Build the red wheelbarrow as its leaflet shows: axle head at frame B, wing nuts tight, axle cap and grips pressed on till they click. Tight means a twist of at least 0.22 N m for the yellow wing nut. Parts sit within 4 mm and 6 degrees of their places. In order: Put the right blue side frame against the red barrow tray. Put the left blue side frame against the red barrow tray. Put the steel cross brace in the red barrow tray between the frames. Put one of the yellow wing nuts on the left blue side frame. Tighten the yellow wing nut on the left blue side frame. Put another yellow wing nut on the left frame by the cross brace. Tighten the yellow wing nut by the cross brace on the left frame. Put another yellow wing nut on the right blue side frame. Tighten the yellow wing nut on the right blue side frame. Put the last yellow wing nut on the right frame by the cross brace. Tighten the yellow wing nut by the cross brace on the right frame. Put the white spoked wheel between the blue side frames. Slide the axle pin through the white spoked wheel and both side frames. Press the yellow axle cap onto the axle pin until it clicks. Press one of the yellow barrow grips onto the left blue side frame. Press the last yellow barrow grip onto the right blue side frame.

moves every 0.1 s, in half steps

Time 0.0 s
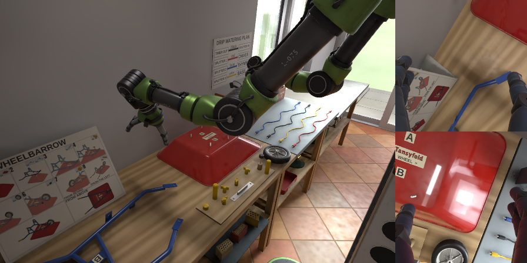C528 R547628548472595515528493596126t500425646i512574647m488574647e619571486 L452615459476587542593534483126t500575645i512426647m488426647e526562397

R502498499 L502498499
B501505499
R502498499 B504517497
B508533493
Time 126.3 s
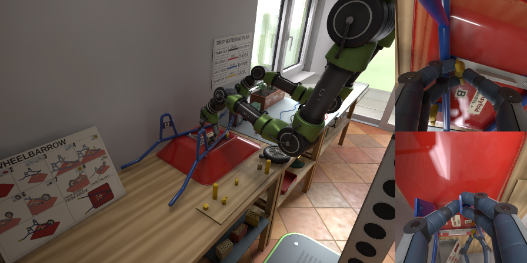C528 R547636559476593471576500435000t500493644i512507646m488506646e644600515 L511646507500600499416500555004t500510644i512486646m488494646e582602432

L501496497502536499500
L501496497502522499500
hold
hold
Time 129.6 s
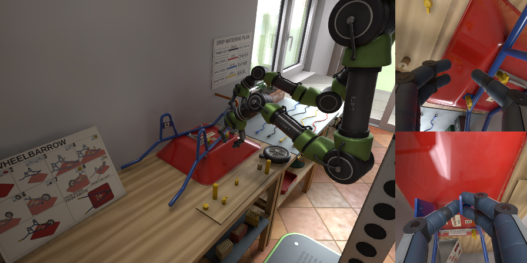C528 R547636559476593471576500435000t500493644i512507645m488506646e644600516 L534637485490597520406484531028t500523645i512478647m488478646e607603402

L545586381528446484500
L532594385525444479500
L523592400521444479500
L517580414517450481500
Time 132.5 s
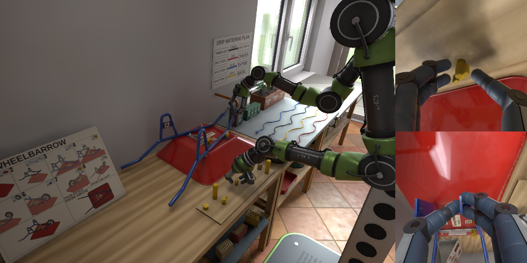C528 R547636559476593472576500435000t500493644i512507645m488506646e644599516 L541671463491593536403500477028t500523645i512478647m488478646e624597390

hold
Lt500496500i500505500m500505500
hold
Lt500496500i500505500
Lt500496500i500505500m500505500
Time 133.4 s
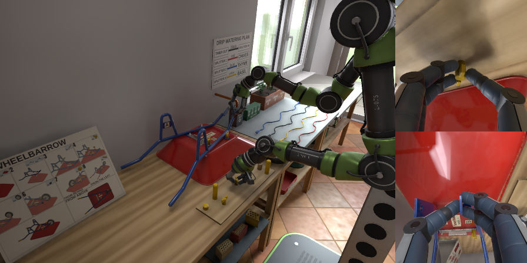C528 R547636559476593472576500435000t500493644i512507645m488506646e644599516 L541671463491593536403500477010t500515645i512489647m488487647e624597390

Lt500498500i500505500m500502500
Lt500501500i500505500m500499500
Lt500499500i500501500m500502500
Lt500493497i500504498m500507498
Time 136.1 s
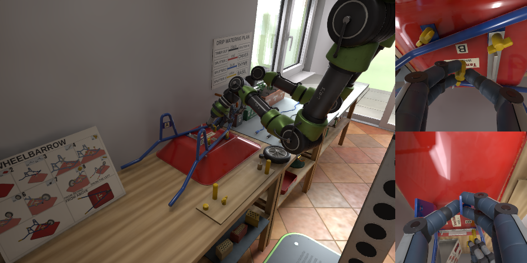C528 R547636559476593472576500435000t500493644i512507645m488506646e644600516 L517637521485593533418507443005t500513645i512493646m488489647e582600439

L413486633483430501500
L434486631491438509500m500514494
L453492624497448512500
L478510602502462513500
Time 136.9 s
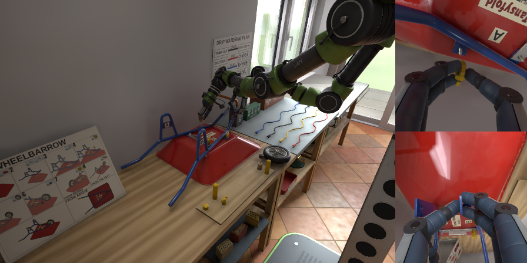C528 R547636559476593471576500435000t500493644i512507645m488506646e644600516 L503640551468593518452500412005t500512645i512493646m488489647e566571480

Lt500490496i500507497m500511496
hold
hold
Lm500511495
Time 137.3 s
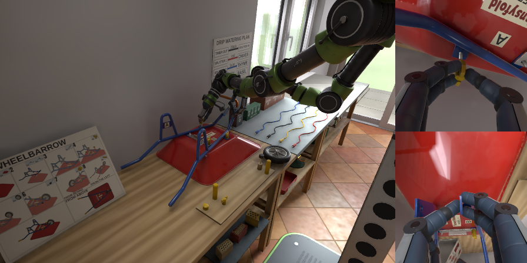C528 R547636559476593471576500435000t500493644i512507645m488506646e644600516 L503642551467593518452500412005t500512645i512492646m488489647e566570481

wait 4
Rt500526484m500476486 L501500497
hold
hold
hold
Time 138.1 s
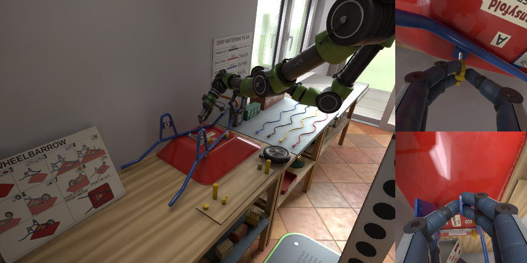C528 R547636559476593471576500435000t500493644i512507645m488506646e644600516 L503643551467593518452500412005t500512645i512492646m488489647e566571481

Lt500491496i500506497m500509496
Lt500494498i500504498m500508497
Lt500495499i500503499m500507498
Lt500496499i500502499m500506498
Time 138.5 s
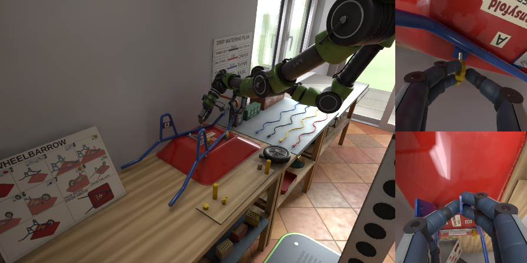C528 R547636559476593471576500435000t500493644i512507645m488506646e644600516 L503643551467593518452500412006t500513646i512492646m488489647e566571481

Lt500497499m500505498
Li500501500
Lt500497499
Lm500504498
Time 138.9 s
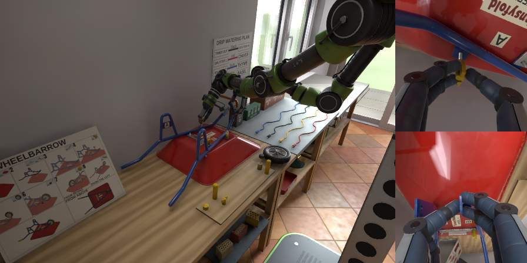C528 R547636559476593471576500435000t500493644i512507645m488506646e644600516 L503643551467593518452500412007t500514646i512491647m488489647e566571481

Li500502499
hold
Lt500495498i500503499m500505498
L502500499498500501500t500492497i500505498m500508497
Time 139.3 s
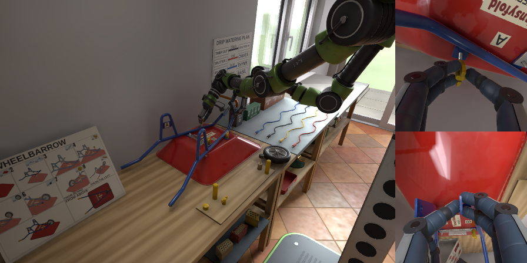C528 R547636559476593471576500435000t500493644i512507645m488506646e644600516 L503643551467593518452500412006t500514646i512492647m488489647e566571481

L504500500497500504500t500489495i500507497m500510496
L504502500495500504500t500489495m500511496
L506502499494500505500i500507497
L504504500
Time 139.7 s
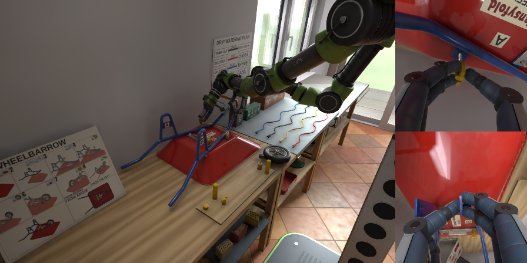C528 R547636559476593471576500435000t500493644i512507645m488506646e644600516 L504643551465592515452497412005t500512645i512492646m488489647e566569482

L504504500
L502506499
L501506497
L501510497
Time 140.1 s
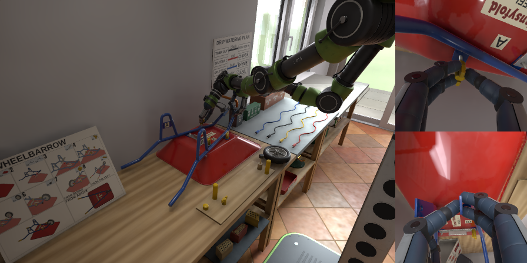C528 R547636559476593471576500435000t500493644i512507645m488506646e644600516 L504644551464592514452495412005t500512645i512492646m488489647e566568483

L501512497
L499512498
L499512498
L499510498
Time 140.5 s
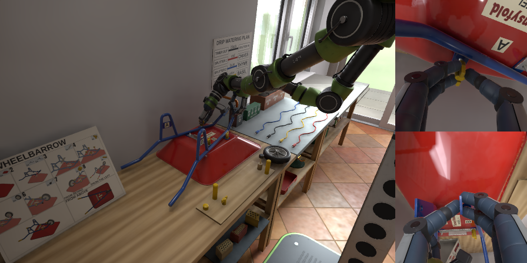C528 R547636559476593471576500435000t500493644i512507645m488506646e644600516 L504646551464592514452495412005t500512645i512492646m488489647e566566484

hold
L502504499
hold
Li500508496m500511495
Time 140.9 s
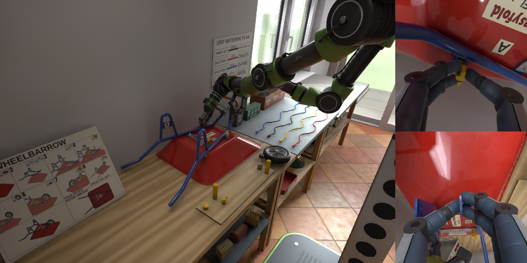C528 R547636559476593471576500435000t500493644i512507645m488506646e644600516 L504647551464592514453495412005t500513645i512492646m488489647e565565485

Li500507497
Lm500510496
hold
Lt500492497i500505498m500507497
Lt500497499i500502499m500503499
Lt500501500i500499500m500499500
Lt500502500i500498500m500498500
Lt500503500i500496500m500497500
Lt500504500i500495500m500496500
Lt500505500i500492500m500494500
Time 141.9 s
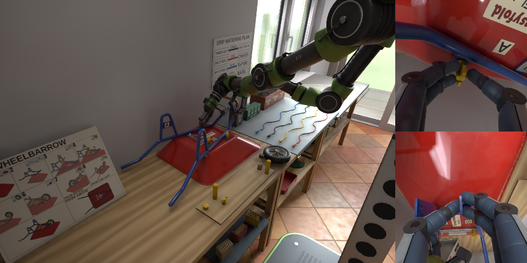C528 R547636559476593471576500435000t500493644i512507645m488506646e644600516 L504647551464592514452496412012t500517645i512489646m488487647e565565485

hold
Lt500501500m500497500
Li500497501
L501498497500502500500t500499500
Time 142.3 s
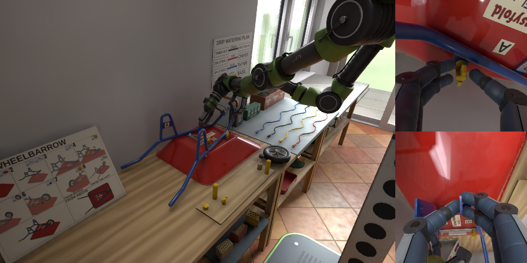C528 R547636559476593471576500435000t500493644i512507645m488506646e644600516 L504647551464592514452495412020t500520645i512483646m488482647e565565485

L498498496502512499500
L498498496504524498500
L496500495504542498500
L493498495505554496500
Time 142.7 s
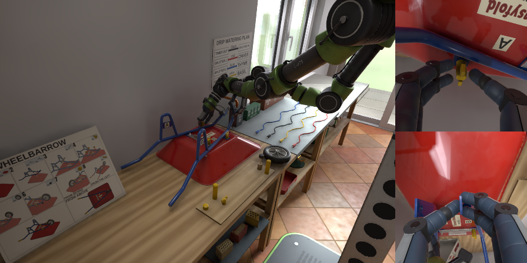C528 R547636559476593471576500435000t500493644i512507645m488506646e644600516 L504647551468593520441497419020t500519645i512482647m488482647e567572480

L493498495505558496500
L493498495503552496500
L496498495504536498500
hold
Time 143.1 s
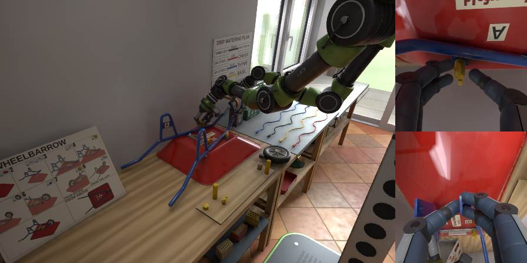C528 R547636559476593471576500435000t500493644i512507645m488506646e644600516 L503647551477593529422500437020t500519645i512482647m488482647e569581470

hold
hold
L500500500500502500500
hold
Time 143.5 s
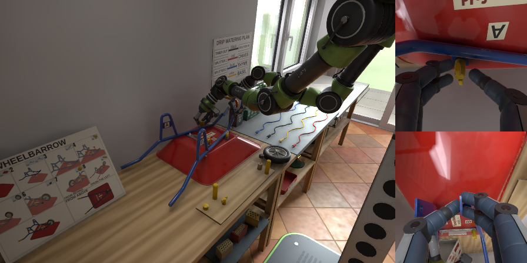C528 R547636559476593471576500435000t500493644i512507645m488506646e644600516 L503647551477593530421500439020t500519645i512482647m488482647e569583469

hold
Lt500496500i500505500m500504500
Lt500495500i500506500m500505500
Lm500505500
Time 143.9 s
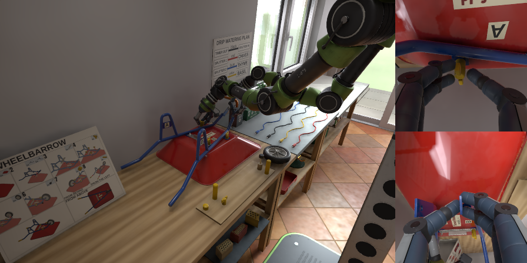C528 R547636559476593471576500435000t500493644i512507645m488506646e644600516 L503647551477593530420500439014t500516645i512485647m488485647e569582469

Lt500495500m500505500
Lt500495500i500501499m500505500
Lt500498500m500505500
Lt500501500m500506500
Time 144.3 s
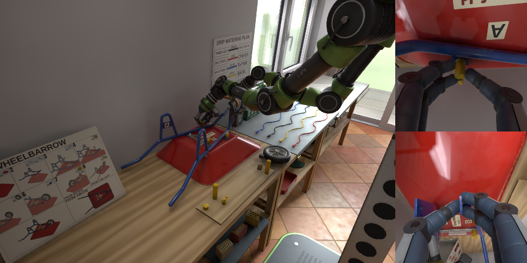C528 R547636559476593471576500435000t500493644i512507645m488506646e644600516 L503647551477593530420500439009t500513646i512485647m488489647e569582469

Lt500496498i500505498m500503498
Lt500489496i500510497m500506497
Lt500487495i500511497m500507496
hold
Li500510496m500508496
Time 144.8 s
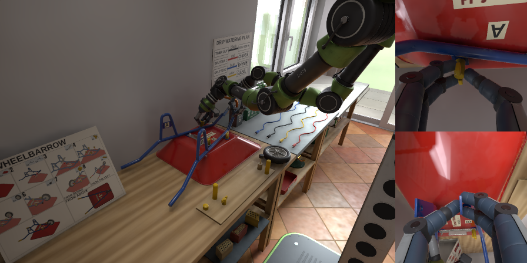C528 R547636559476593471576500435000t500493644i512507645m488506646e644600516 L503647551477593530421500439006t500512645i512487647m488491646e569582469

Lt500488495i500511496
Lt500487494i500512495m500510496
Lt500486493i500512495
Lm500510495
Lt500485493i500513495m500511495
L502498499500498500500
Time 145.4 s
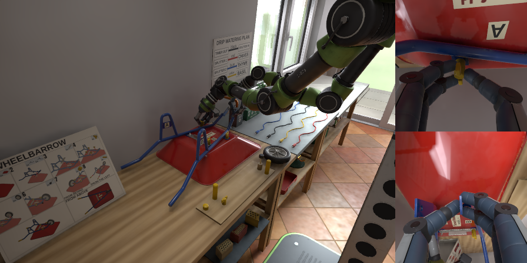C528 R547636559476593471576500435000t500493644i512507645m488506646e644600516 L503647551477593530421500439005t500511645i512487647m488491646e569582469

Rt500525485m500475485 L502498499500488500500
L504496498500476500500
L504496500500458500500
L504496500500446500500
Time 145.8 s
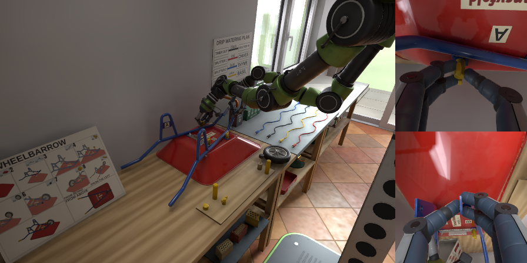C528 R547636559476593471576500435000t500493644i512507645m488506645e644600516 L503647551474593527430501429005t500511645i512487647m488491646e568580471

L505498502500442500500
L504498500500448500500
L504500500500464500500
L502502499i500509496m500513494
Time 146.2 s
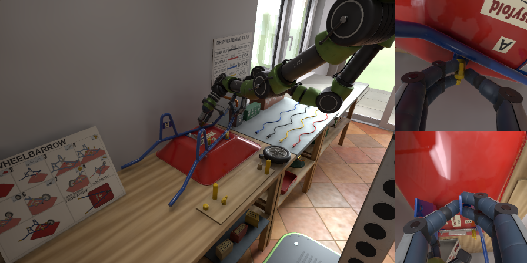C528 R547636559476593471576500435000t500493644i512507645m488506645e644600516 L503647551467593519450501413005t500512645i512490646m488489647e566571480

hold
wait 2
L501502497500498500500i500507497m500515494
hold
hold
